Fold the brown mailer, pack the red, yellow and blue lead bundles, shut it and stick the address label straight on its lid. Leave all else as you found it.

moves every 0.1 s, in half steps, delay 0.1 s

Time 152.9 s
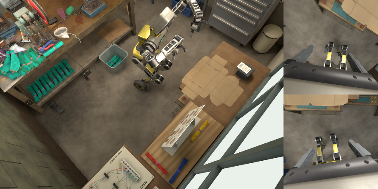C565 R557876521500600500450500413110e502835477 L604868579500600500450500413110e590827648

hold
R500496500 L500496500
R500484500e500484500 L500484500e500484500
R500468500e500466500 L500468500e500466500
R500454500e500456500 L500454500e500456500
R500446500e500454502 L500446500e498454498
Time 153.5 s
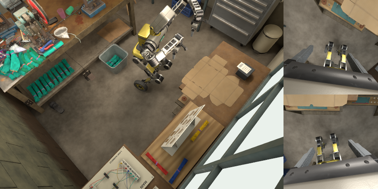C565 R557871521500600500450500413110e502831477 L604863579500600500450500413110e590824648

R500450500e500456502 L500450500e498456498
R500458500e500458500 L500458500e500458500
R500460500e500460500 L500460500e500458500
R500458500e500460500 L500458500e500458500
R500460500e500460500 L500460500e500460500
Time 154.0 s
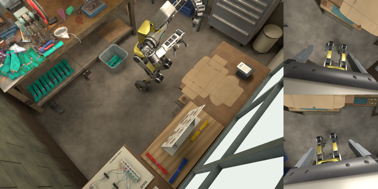C565 R557858521500600500450500413110e502819477 L604850579500600500450500413110e589812648

R500462500e500460500 L500462500e502460500
R500464500e500460498 L500464500e502460500
R500472500e501462496 L500472500e502462502
L500486500
L500498500
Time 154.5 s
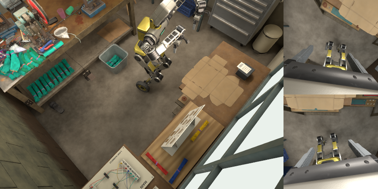C565 R557849522501600500450500413110e502809477 L604841579500600500450500413110e590802648

R500500500
hold
hold
hold
B508500506
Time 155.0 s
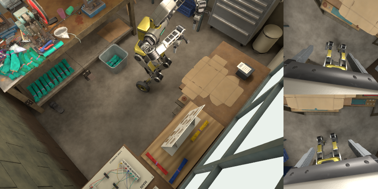C565 R557849522500600500450500413110e502808477 L604841579500600500450500413110e590801648

B522500516
B537501528
B549502536
B556502541
R502500500 L502500502 B556502542
